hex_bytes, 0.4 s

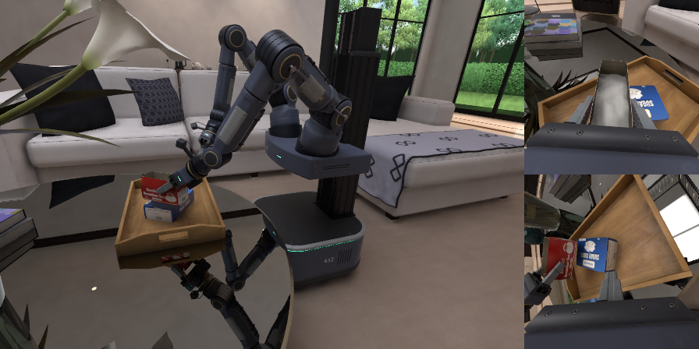R -254 366 1029, -35 74 -57, -4 60 80, 0. L -294 364 785, -77 58 26, 32 0 95, 65. Camera 506, 1 37 93, 100 -3 0

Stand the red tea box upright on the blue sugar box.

8028037FF800800800FF9825AC59DC70B7F28AA6DC
